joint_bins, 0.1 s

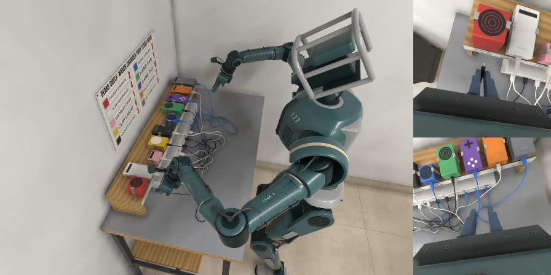R joints 76 77 -74 112 71 -71 37, 491 -375 236, 47 -1 -88, -1 -100 0, 24. L joints 76 48 -87 96 56 -66 55, 580 242 147, 48 1 -88, 2 -100 0, 8. Torso joints 424. Base. Camera 250 794 1060, 17 -69 -71, -97 -23 -1

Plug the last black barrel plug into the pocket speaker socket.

128 128 128 128 128 128 128 57 127 125 128 122 129 130 125 0 128 128 128 128
